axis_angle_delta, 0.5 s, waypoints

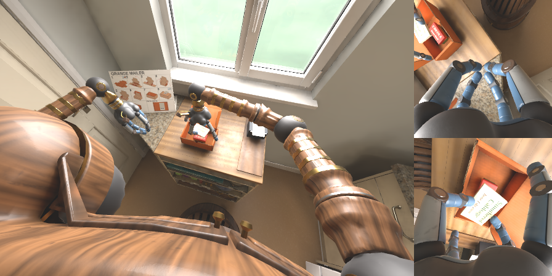R 582 217 121, -1 -2 -100, 93 -35 0, 57, tips 0 -38 170, 121 0 174, 1 39 171, -121 0 175. L 446 500 180, 0 -42 -91, -100 -8 4, 15, tips 0 18 179, 17 0 179, 0 -17 179, -17 0 179. Base. Camera 103 27 816, 52 16 -84, 30 -96 0

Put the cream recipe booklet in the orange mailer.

right position: 0.3 0.7 -0.1; rotation: 0.74 -0.63 0.25 0.9; gripper: 4.2; thumb: 0.0 0.3 -0.1; index: 0.0 0.0 0.0; middle: 0.1 -0.5 -0.2; ring: 0.0 0.0 0.0
left position: 0.0 -0.1 0.0; gripper: 1.5; thumb: 0.0 0.0 0.0; index: 0.1 0.0 0.0; middle: 0.0 0.0 0.0; ring: 0.0 0.0 0.0
base: 0.0 0.0 0.0
